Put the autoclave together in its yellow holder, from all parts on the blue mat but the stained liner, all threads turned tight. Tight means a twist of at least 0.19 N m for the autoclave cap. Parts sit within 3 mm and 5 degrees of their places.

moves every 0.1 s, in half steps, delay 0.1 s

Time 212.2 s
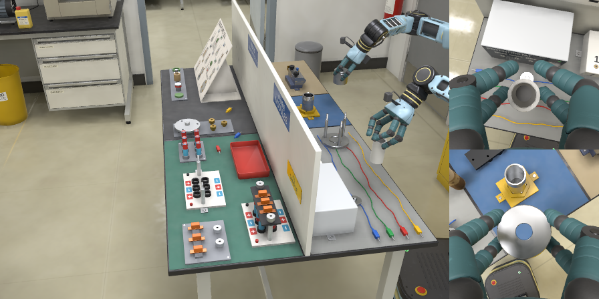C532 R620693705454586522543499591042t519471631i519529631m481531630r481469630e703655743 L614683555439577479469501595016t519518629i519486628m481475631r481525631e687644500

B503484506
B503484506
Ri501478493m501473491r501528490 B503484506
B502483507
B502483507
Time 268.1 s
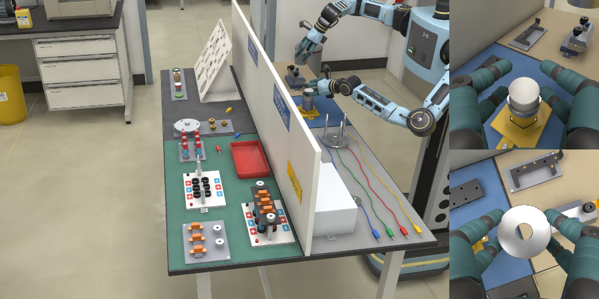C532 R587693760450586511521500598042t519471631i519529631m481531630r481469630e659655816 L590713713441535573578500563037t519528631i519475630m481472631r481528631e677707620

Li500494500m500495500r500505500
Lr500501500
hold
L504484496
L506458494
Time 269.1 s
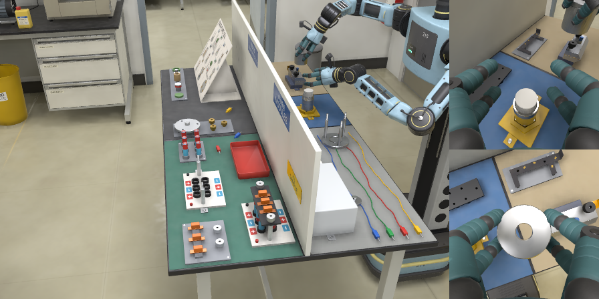C532 R587693760450586511521500598042t519471631i519529631m481531630r481469630e659655816 L592699708440536571576499565058t519537631i519463631m481463631r481537631e675705618

L519476377499468490500t500495500i500508500m500508500r500492500
L517488369499466490500t500499500i500502500m500502500r500498500
L518500367499466490500t500495499i500507499m500507499r500493499
L518510367497466490500t500499500i500501500m500501500r500499500
L517516369497466490500t500496500i500506500m500506500r500494500
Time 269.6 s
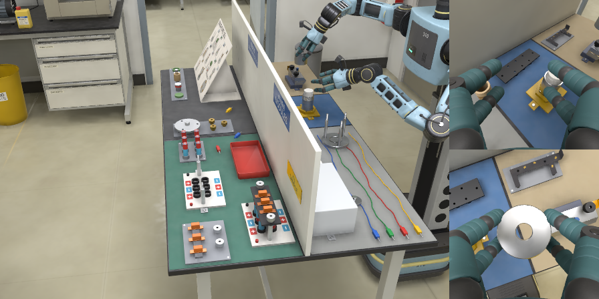C532 R587693760450586511521500598042t519471631i519529631m481531630r481469630e659655816 L595695681428541555559495581049t519533630i519468631m481468631r481532631e685704605

L517518369497464488500t500500501i500499501m500499501r500501501e566488451
L517518369497464488500i500499500r500501500e566484453
L517518369497466488500e563478454
L518520367497466490500m500499500
L518520367497466490500i500499500
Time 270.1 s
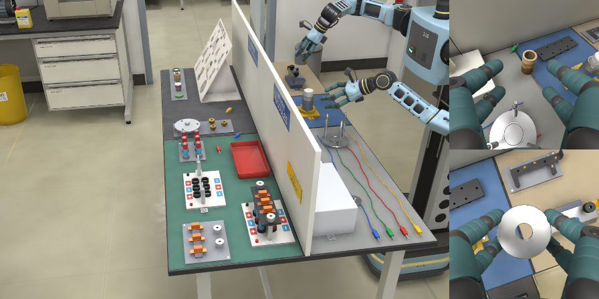C532 R587693760450586511521500598042t519471631i519529631m481531630r481469630e659655816 L598698652420549535536492593048t519532631i519469631m481468631r481531631e700700593

L518520367497464490500
L517520369497464488500
L517520369497464488500
L517518369497464488500e544468477
L518518367497464490500e539472483
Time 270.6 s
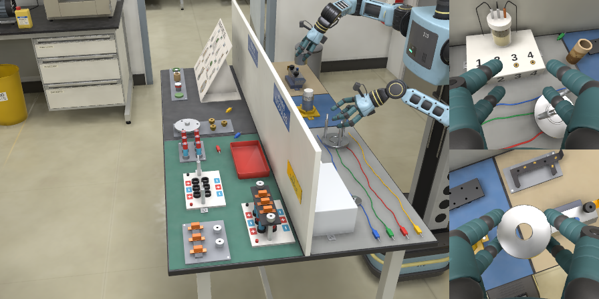C532 R587693760450586511521500598042t519471631i519529631m481531630r481469630e659655816 L602703623418556513510492599048t519532631i519468631m481468631r481532631e713692585

L518520367497466490500e535476486
L518520367497466490500
L518522367497464488500
L518522367497464488500
L515528369497464488500
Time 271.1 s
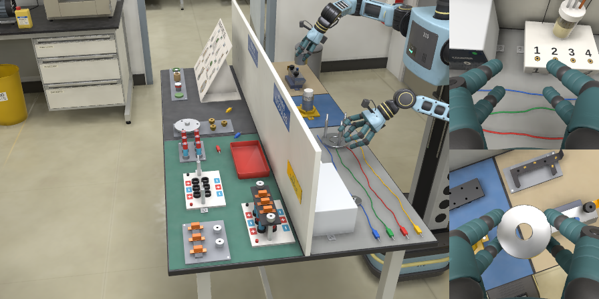C532 R587693760450586511521500598042t519471631i519529631m481531630r481469630e659655816 L605707594422563491484494598048t519532631i519468631m481468631r481532631e721686581

L515534371497466490500
L517540373497466490500
L517546379497468490500
L516546395497470490500
L512540417497476492500
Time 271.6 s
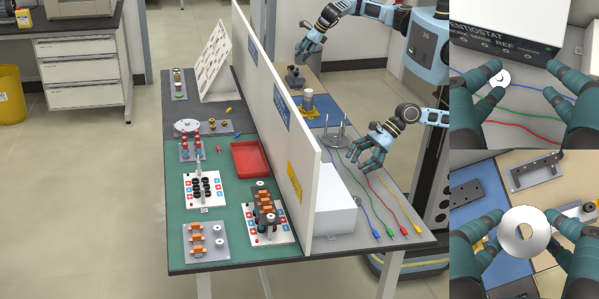C532 R587693760450586511521500598042t519471631i519529631m481531630r481469630e659655816 L608715566432568473460497592048t519532631i519468631m481468631r481532631e722685581

L510528445
L508514473498492498500
Le496510506
hold
L502500500
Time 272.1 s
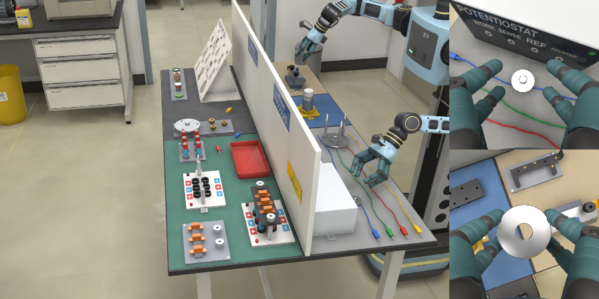C532 R587693760450586511521500598042t519471631i519529631m481531630r481469630e659655816 L609720557437570466452500588048t519532631i519468631m481468631r481532631e721685581

hold
hold
L490518493t500488500i500512500m500512500r500488500
L479538486
L469558482t500494500i500505500m500505500r500495500
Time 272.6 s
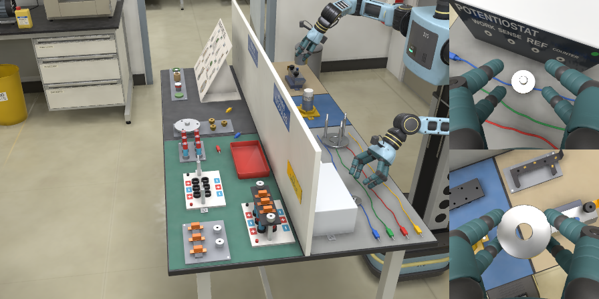C532 R587693760450586511521500598042t519471631i519529631m481531630r481469630e659655816 L607723556437570466452500588033t519524632i519475631m481475631r481525631e718687582

L465566481t500495498i500507498m500508498r500493498
L475560486t500497500i500503500m500503500r500497500
L488546493t500495499i500506499m500506499r500495499
L498526498t500495499i500507498m500507498r500493498
L502512500t500501500i500499500m500499500r500501500
